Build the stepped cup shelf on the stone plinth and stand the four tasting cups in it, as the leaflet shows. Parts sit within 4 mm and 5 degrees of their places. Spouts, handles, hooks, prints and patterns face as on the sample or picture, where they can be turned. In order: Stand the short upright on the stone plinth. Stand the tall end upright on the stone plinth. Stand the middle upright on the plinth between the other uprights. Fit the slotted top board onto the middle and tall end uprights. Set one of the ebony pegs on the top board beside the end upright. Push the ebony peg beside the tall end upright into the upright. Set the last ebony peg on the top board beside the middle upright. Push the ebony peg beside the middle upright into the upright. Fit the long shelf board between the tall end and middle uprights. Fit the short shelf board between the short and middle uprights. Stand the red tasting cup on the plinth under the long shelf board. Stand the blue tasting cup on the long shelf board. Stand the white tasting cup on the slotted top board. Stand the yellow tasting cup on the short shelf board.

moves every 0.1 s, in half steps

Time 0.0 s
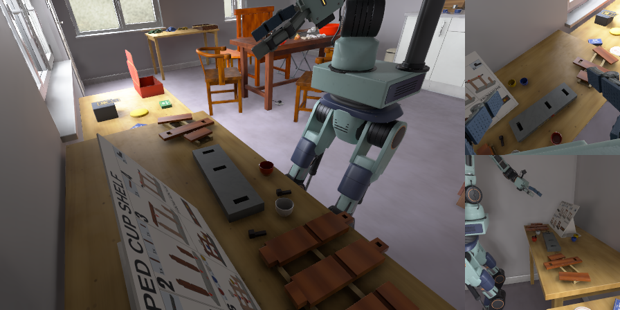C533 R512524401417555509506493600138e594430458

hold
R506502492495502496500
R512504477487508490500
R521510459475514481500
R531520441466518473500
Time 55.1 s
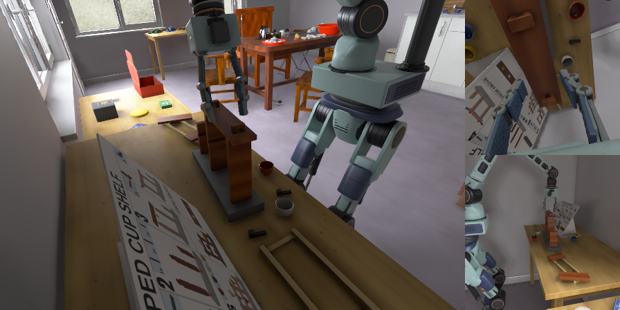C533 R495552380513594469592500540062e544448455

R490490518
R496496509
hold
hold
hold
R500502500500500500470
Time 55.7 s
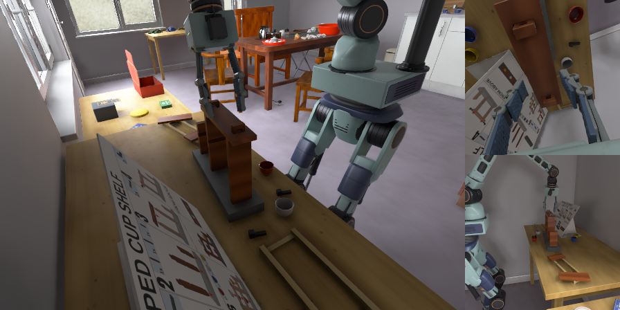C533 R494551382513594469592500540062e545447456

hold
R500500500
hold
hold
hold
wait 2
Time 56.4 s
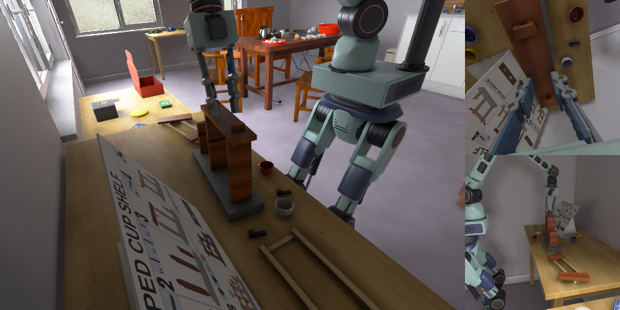C533 R494551382513594469592500540032e545447456

R499506502
R499512502
R500518500
R500518500
R500516500
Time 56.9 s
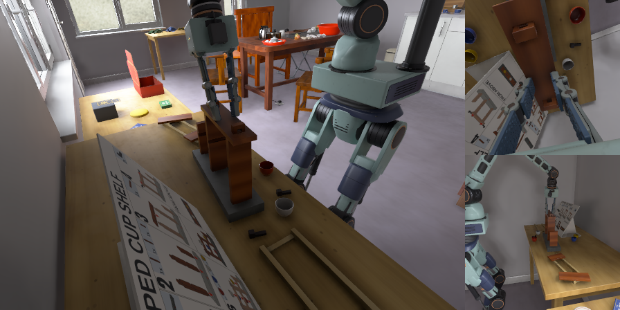C533 R494553382513594469592501540032e544448456

R500520500
R500522500
hold
hold
R500524500
R500528500
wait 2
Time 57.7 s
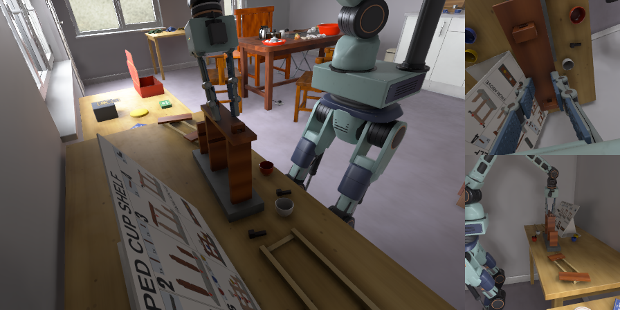C533 R494553382513594468592501540032e543448456

R500518500503500499505
R500508500
R500500500500500500500
R502494501
hold
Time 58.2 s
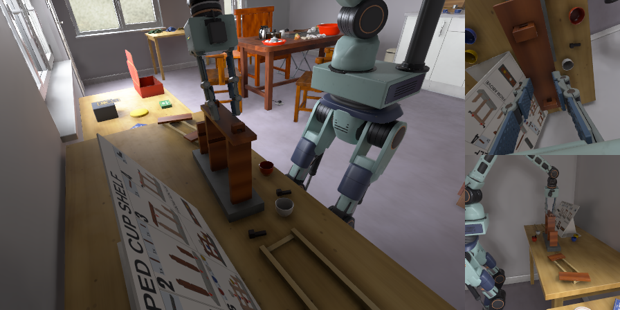C533 R494552382513594469592500540037e544448456

hold
hold
R500480500500500500492
R499460497500498500500
R494450482500492504500
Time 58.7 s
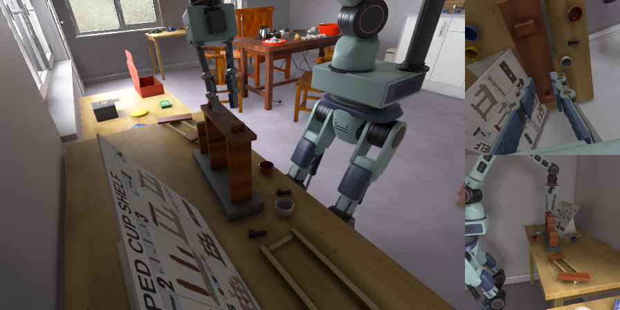C533 R493547382513594469591501541029e546447456

R486456462501484509500
R476472432504472517500
R470492410504460521500
R474510400507450525500
R483524406508446527500
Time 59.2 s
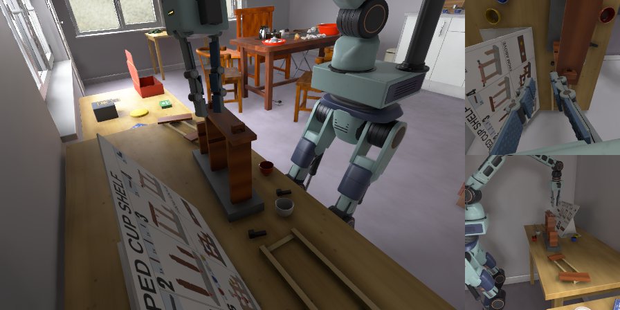C533 R487543361506597477570512570029e540454443

R496538412508444527500
R507552425511442526500
R522568442512442524500
R535578458512444524500
R546590474512444522500
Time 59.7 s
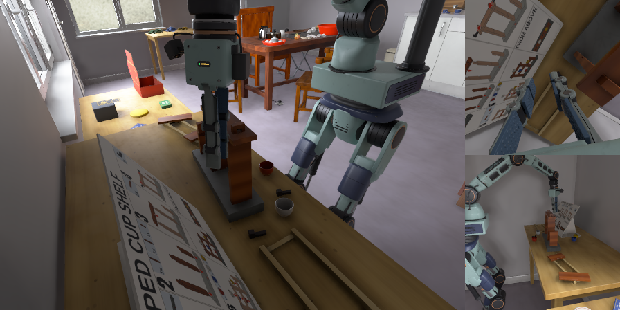C533 R492560344492599488520513597029e539465426

R552592485514450519500
R555594497514456514500
R555590503512460512500
R544582508511470509500
R528568505506482507500
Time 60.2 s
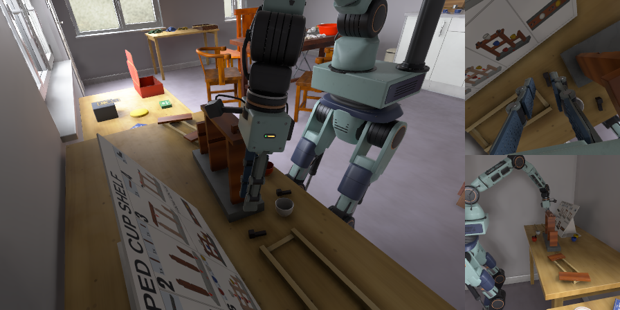C533 R506584343484599496483501599029e542469417

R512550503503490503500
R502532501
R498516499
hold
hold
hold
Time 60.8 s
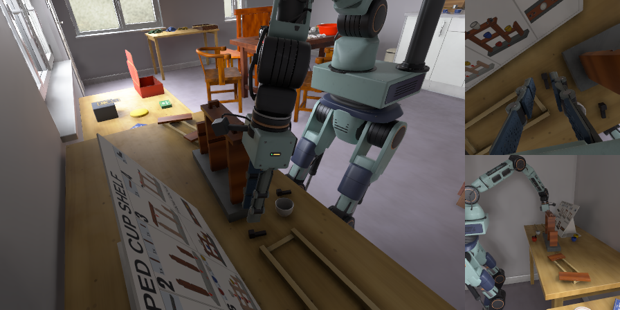C533 R506591343483598496480500598029e542472414

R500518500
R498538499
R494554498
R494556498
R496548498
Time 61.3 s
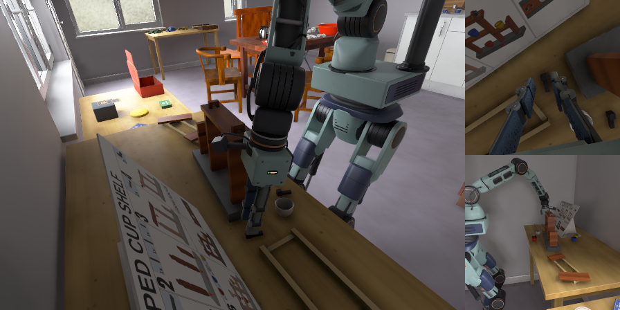C533 R505601343483599497481500598029e540478411

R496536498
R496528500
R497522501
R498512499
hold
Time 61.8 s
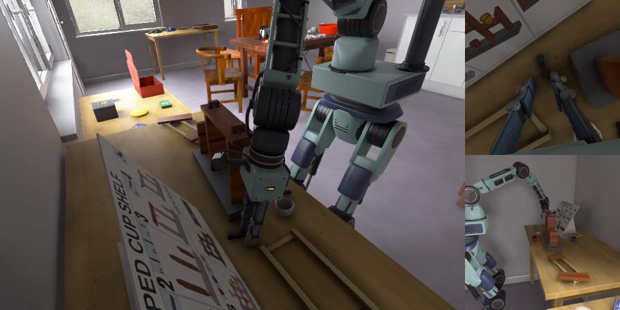C533 R505608343483598496480500598029e539482409

hold
R502500501
R502496501
R502478501
R504458502
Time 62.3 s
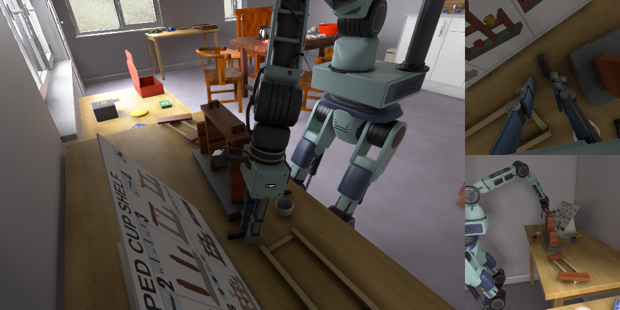C533 R505605343483598496480500598029e539481410

R507440503
R507432503
R506442502
R504462500501498498500
R502484501
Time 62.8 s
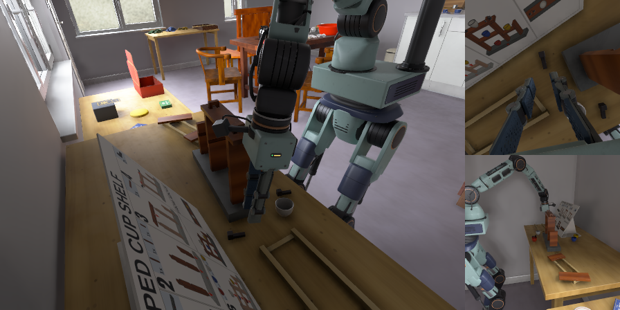C533 R506591343483599496480501598029e542472414

hold
hold
hold
R507494509498512499500
R517486522496526498500
R528474538492542499500
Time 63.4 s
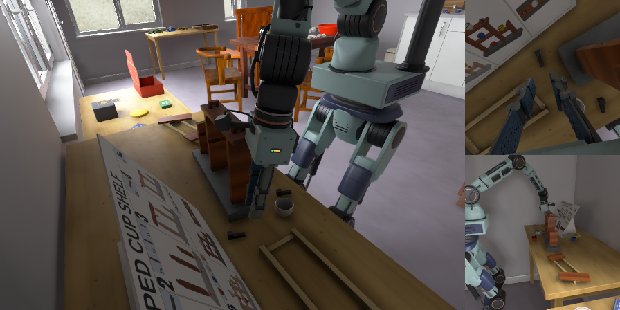C533 R508589346484599496489502599029e543469416

R534470549490554498500
R538466555490564498500
R539468557491570496500
R538470555489574495500
R534474553488576497500
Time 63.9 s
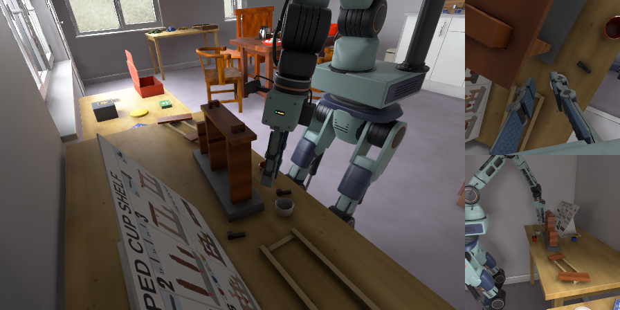C533 R518581360483598496547512587029e555453423

R532478548488576497500
R530482543489576495500
R525486539489578495500
R522488535488578497500
R519492532488578497500
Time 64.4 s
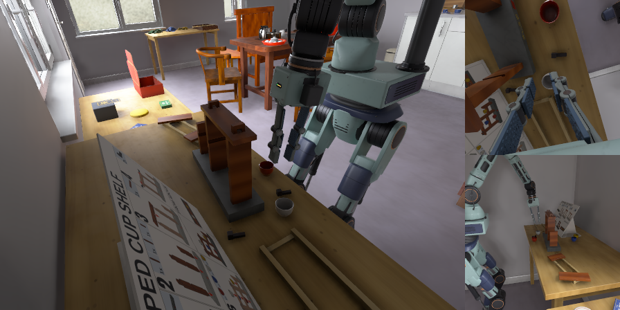C533 R526576372483598496593518531029e567444428

R516496528486578496500
R512502524486580496500
R509504519489580495500
R507508514489578495500
R504512512488578497500
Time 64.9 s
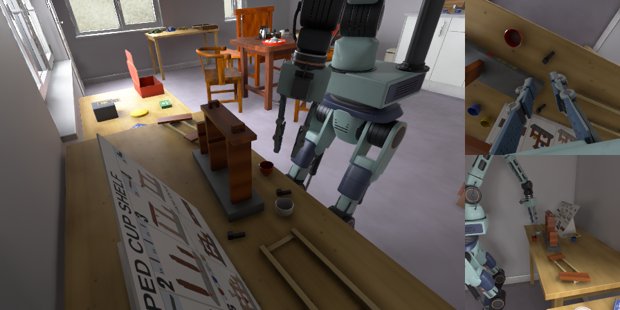C533 R529576378483599497589514457029e574441428

R500516506486580498500
R496520500486580496500
R491524496488576497500
R488528493488572497500
R490534492490558498500
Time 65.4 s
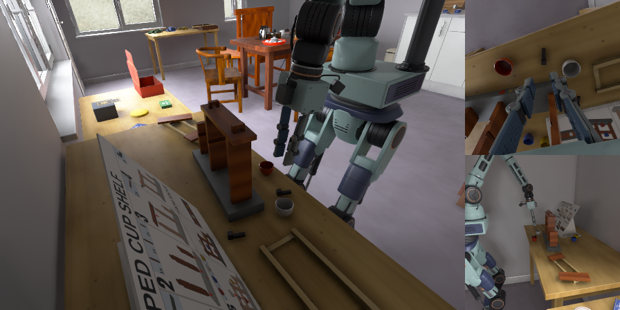C533 R528582378483599497537503407029e576445421

R492538494492542499500
R493536497496522500500
R494530498
R498516499
R500506500
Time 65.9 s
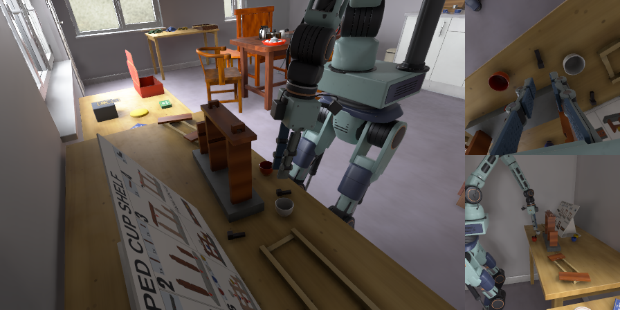C533 R526591377483599497518500402029e574450415

hold
hold
R498518499
R496538500
R494552500
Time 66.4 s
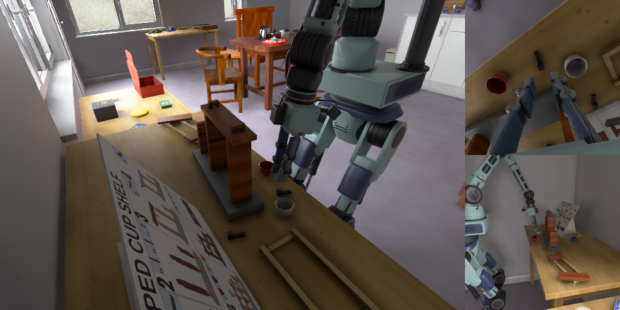C533 R526595377483599497518500402029e572452412

R496554498
R496548498500500500500
R496538500
R497528501
R498522499
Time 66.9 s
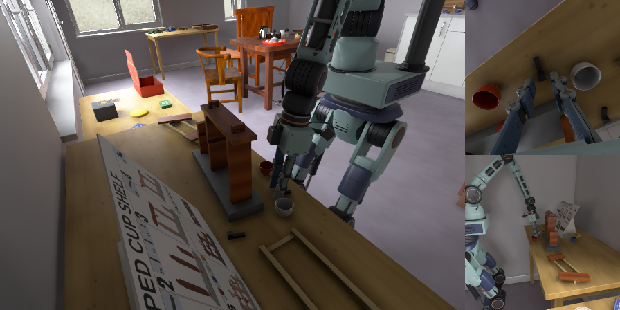C533 R525607377483599497518500402029e568460406

hold
R500504500
hold
hold
R500500500500500500471
hold
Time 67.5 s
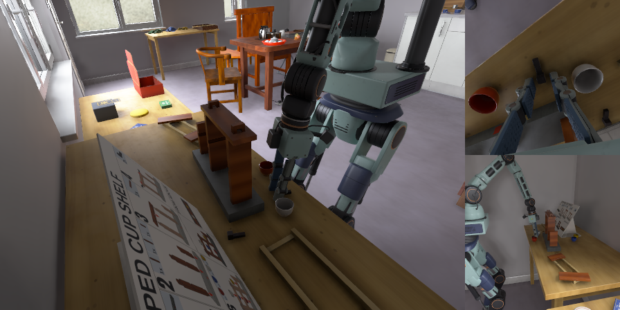C533 R525608377483599497518500402028e567461405

hold
hold
hold
hold
hold
hold
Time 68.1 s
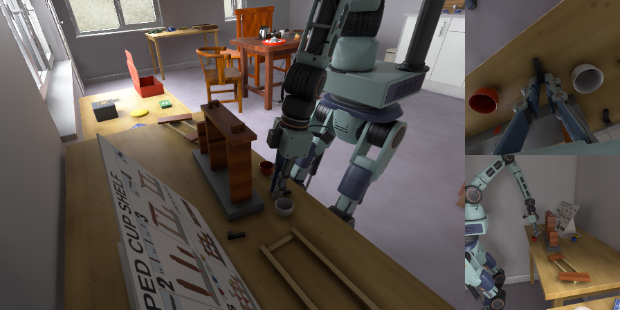C533 R525608377483599497518500402012e567461405

R500480500
R500458500
R502440501501496498500
R503432503501490498500
R509422510503478499500
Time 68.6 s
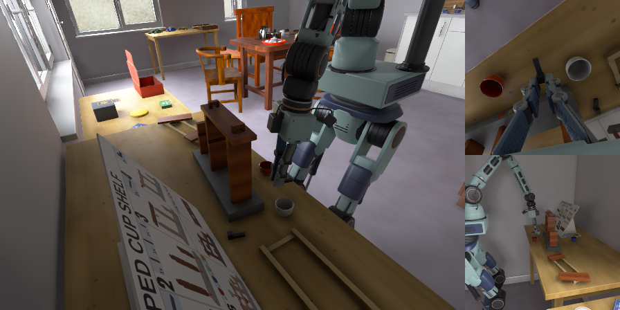C533 R525596377484599496522500402012e570453413

R515414515503462497500
R516404513504450495500
R511402511504442495500
R504406502504436495500
R498410490502432494500
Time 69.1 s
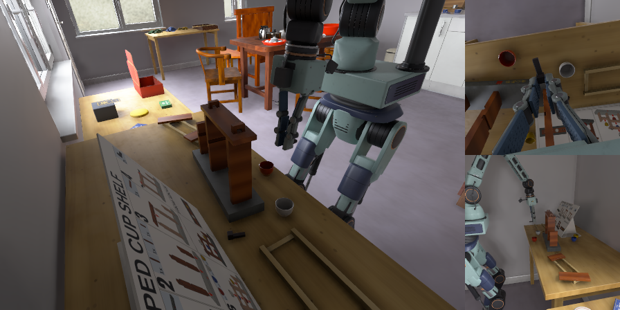C533 R528571380489599492564501423012e574439434

R489416480502430496500
R482424471502428496500
R474436459499428497500
R465444449496430498500
R456454440494432498500
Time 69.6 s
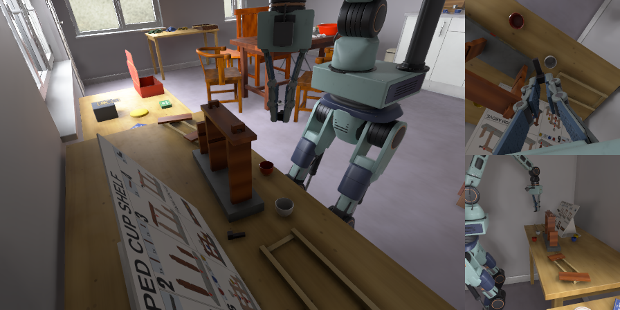C533 R522551371498599488598499480012e570438440

R450464434494432498500
R447478428494438500500
R447488430493444501500
R456510449495458502500
R469528470495474502500
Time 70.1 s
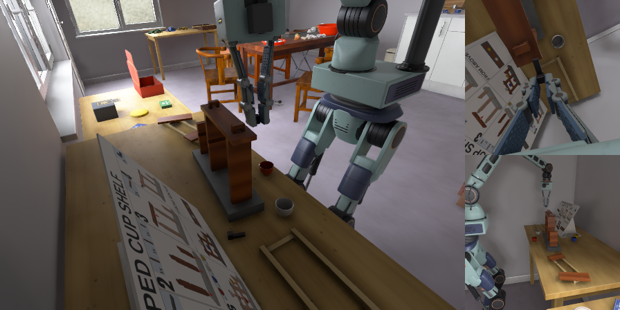C533 R509546354507599485594498534012e554449431

R483532489497488503500
R493526501
R498516504
R499506502500500500500
hold
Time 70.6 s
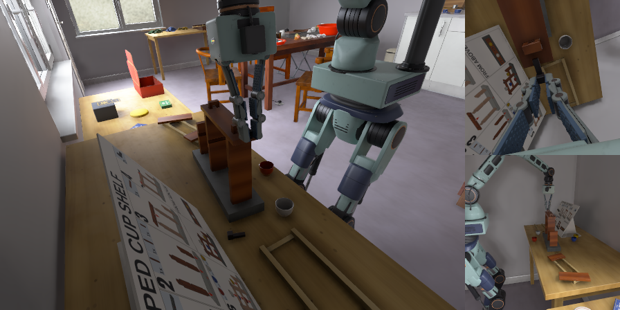C533 R506552353507599484592500539012e551452430

hold
R500508506
R496514514
R495510513
R494502508
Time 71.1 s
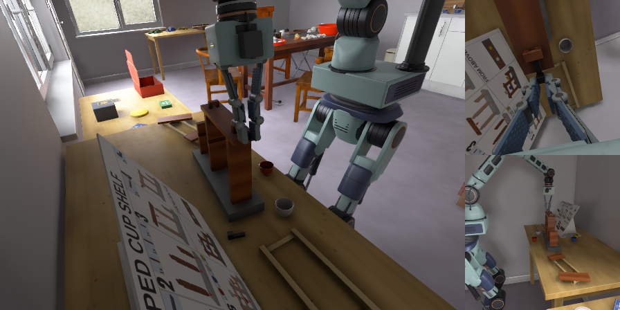C533 R505553355507599484592500539012e550452431

R498500506
R498500506
R498500504
hold
hold
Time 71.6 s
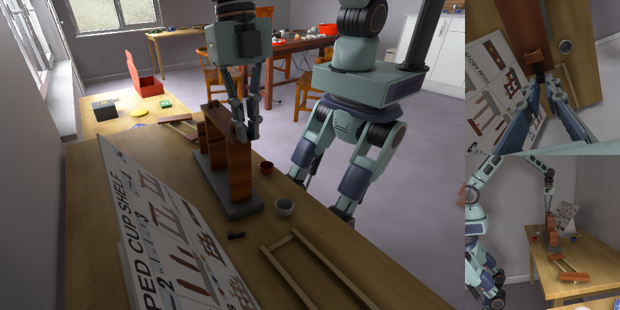C533 R505553356507599484592500539012e550451431

R500500500500500500516
hold
hold
R500500500
hold
hold
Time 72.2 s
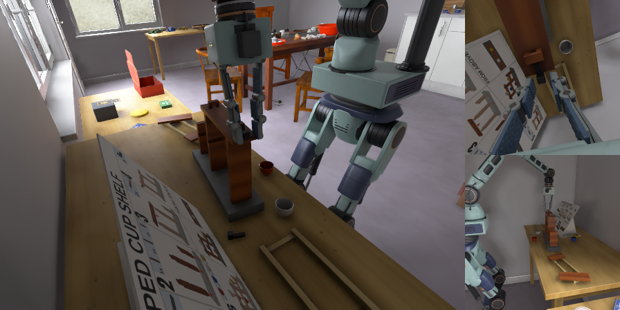C533 R505553356507599484592500539028e550451431

R500482500500502500540
R499462502500510500500
R500452506502532501500
R499452508504554500500
R498458510504566500500
